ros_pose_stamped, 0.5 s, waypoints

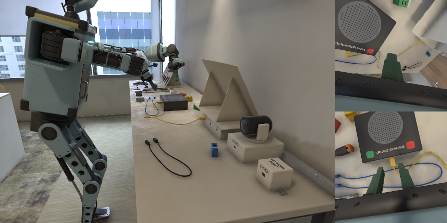R 476 142 135, 49 -1 -87, -2 -100 1, 32. L 614 106 195, -1 -55 -84, 35 -78 51, 0. Base. Camera 304 -1206 417, 18 93 -31, 98 -19 -1
right_pose: {position: {x: 0.4762, y: 0.1422, z: 0.1349}, orientation: {x: 0.967, y: -0.007, z: 0.255, w: 0.005}}
right_gripper: {position: 0.0319}
left_pose: {position: {x: 0.6137, y: 0.1064, z: 0.1945}, orientation: {x: 0.943, y: 0.172, z: -0.055, w: 0.280}}
left_gripper: {position: 0.0000}
base: {forward: 0.0000, left: 0.0000, turn_left: 0.000}

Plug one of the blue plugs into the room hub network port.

right_pose: {position: {x: 0.4761, y: 0.1422, z: 0.1345}, orientation: {x: 0.967, y: -0.007, z: 0.255, w: 0.005}}
left_pose: {position: {x: 0.6137, y: 0.1064, z: 0.1941}, orientation: {x: 0.943, y: 0.172, z: -0.055, w: 0.280}}
base: {forward: 0.0061, left: 0.0314, turn_left: 0.034}
